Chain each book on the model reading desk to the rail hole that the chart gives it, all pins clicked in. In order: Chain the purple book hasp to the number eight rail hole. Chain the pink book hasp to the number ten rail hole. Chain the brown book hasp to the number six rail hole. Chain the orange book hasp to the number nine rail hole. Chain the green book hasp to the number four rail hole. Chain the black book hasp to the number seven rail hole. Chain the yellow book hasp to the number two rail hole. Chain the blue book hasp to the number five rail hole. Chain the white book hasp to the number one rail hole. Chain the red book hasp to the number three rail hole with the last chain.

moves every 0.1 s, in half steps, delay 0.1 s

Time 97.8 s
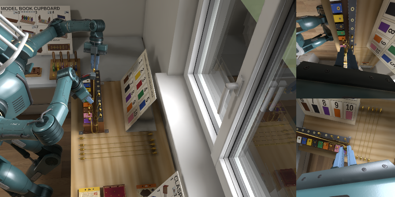C544 R458781527539588526556499417010e434729438 L455781586495591460599500487010e401761645

hold
hold
hold
hold
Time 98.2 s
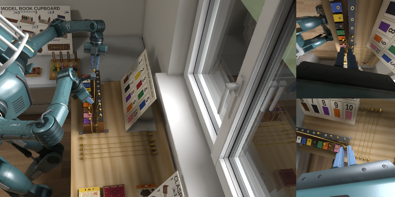C544 R459781526539588526556499417010e434729438 L456781586495591460599500487010e401761644

hold
hold
hold
hold
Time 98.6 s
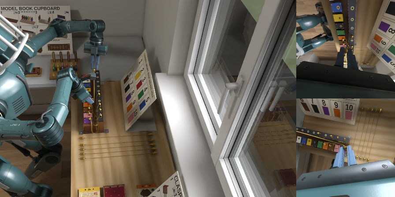C544 R459781527539588526556499417010e434729438 L456781586495591460599500487010e401761644

R498514507501500499500 L500518506496500501500
R499534517503500497500 L499540511489500502500
R498560531503500495500 L497572521477500504500
R498578545506500492500 L497596527470500503500
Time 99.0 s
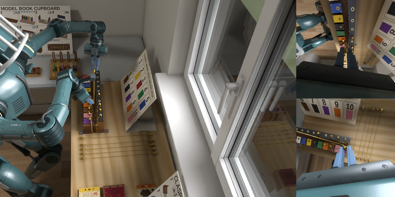C544 R458784528540588527556500417010e435731439 L455785587494590457599500487010e398763645

R494582568509500486500 L500598530471500504500
R492572587514500482500 L506584527476500503500
R491554610517500477500 L514558522
R488540624518500475500 L519538515494500500500
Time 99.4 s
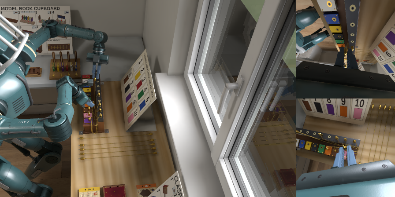C544 R457800541547582532556500417010e440739452 L455804593492579439599500486010e389766648

R481536617514500479500 L518520508
R476536599509500486500 L511510506
R471536569 L505502503
R469534541 L503500500
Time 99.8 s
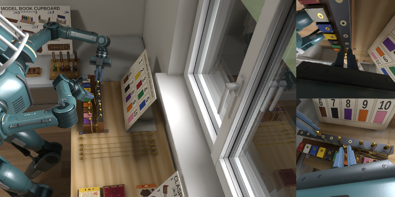C544 R454809565558571539556500417010e441747475 L459809595491577437599500486010e391769648

R476526519
R483516508
hold
R497502500
